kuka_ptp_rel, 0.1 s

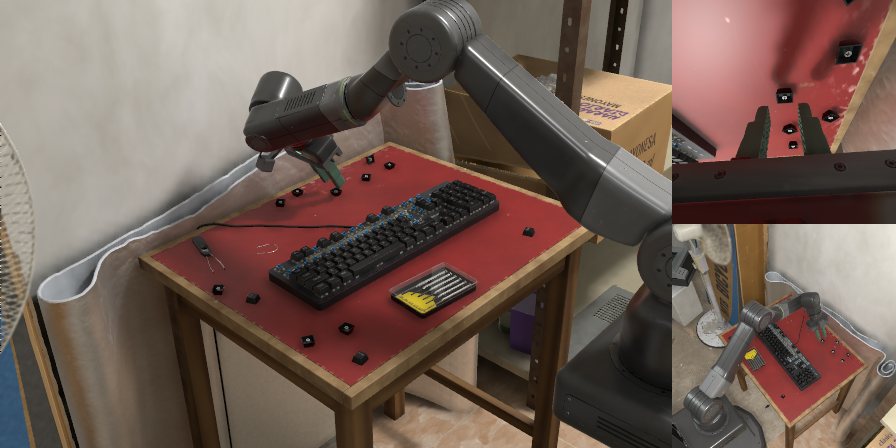R joints -13 65 48 -30 77 115, 745 -15 40, -2 -51 -86, 100 -4 0, 27. Torso joints 323. Base. Camera -246 918 710, 63 -60 -49, -71 -71 -5

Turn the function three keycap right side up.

; hold
